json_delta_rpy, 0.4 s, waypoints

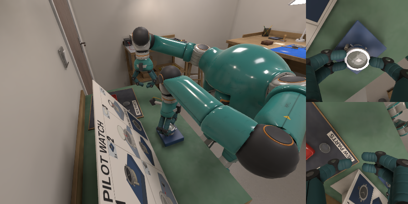R 453 -169 132, 1 1 -100, -83 56 0, 16, tips 0 -17 130, 12 16 131, -12 16 131. L 431 67 45, 0 0 -100, -79 -62 0, 38, tips 0 30 129, 12 -26 130, -12 -26 130. Base. Camera 622 446 479, -26 -78 -57, -93 35 -5

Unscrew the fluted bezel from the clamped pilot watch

{"right": {"position": {"x": -27.6, "y": 15.4, "z": 9.0}, "rotation": {"roll": -0.5, "pitch": 0.5, "yaw": 0.0}, "thumb": {"thumb_x": 0.0, "thumb_y": 0.6, "thumb_z": 0.0}, "index": {"index_x": 0.0, "index_y": -0.5, "index_z": -0.3}, "middle": {"middle_x": 0.0, "middle_y": 0.1, "middle_z": -0.1}}, "left": {"position": {"x": 0.0, "y": 0.4, "z": -0.8}, "rotation": {"roll": 0.2, "pitch": 0.0, "yaw": 49.2}, "grip": 0.19, "thumb": {"thumb_x": 0.0, "thumb_y": -10.6, "thumb_z": -4.1}, "index": {"index_x": 0.0, "index_y": 9.5, "index_z": -3.3}, "middle": {"middle_x": 0.0, "middle_y": 10.1, "middle_z": -3.2}}, "base": {"forward": -0.1, "left": -0.1, "turn_left": 0.0}}
